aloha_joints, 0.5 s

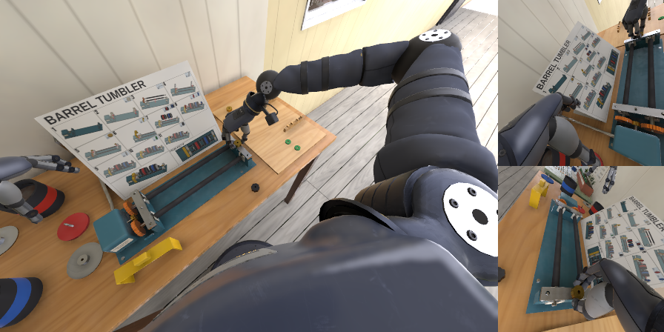R joints 100 54 -116 108 113 -39 -38, 479 -156 922, 0 0 -100, 23 97 0, 19, tips 13 28 124, 25 62 126, 6 62 125, -10 40 61, -21 40 55. L joints 63 87 -53 129 88 -63 13, 429 301 1041, 0 0 -100, -87 50 0, 96, tips 15 12 123, 21 -106 124, 4 -106 125, -13 -107 122, -28 -104 102. Torso joints 691. Base. Camera 112 -30 1387, 47 -22 -85, -43 -90 0
[1.099, 1.522, -0.923, 2.244, 1.532, -1.091, 0.220, 1.00, 0.015, 0.012, 0.123, 0.021, -0.106, 0.124, 0.004, -0.106, 0.125, -0.013, -0.107, 0.122, -0.028, -0.104, 0.102, 1.746, 0.941, -2.031, 1.883, 1.980, -0.683, -0.669, 0.20, 0.013, 0.028, 0.124, 0.025, 0.062, 0.126, 0.006, 0.062, 0.125, -0.010, 0.040, 0.061, -0.021, 0.040, 0.055, 0.691, 0.000, 0.000, 0.000]

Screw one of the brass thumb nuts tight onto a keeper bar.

[1.089, 1.527, -0.931, 2.247, 1.524, -1.076, 0.220, 1.00, 0.015, 0.012, 0.123, 0.021, -0.106, 0.124, 0.004, -0.106, 0.125, -0.013, -0.107, 0.122, -0.028, -0.104, 0.102, 1.775, 0.980, -2.085, 2.099, 1.165, -0.628, 0.535, 0.04, 0.018, 0.049, 0.117, 0.022, 0.049, 0.122, 0.005, 0.054, 0.121, -0.010, 0.041, 0.057, -0.021, 0.041, 0.052, 0.695, 0.000, 0.000, 0.000]
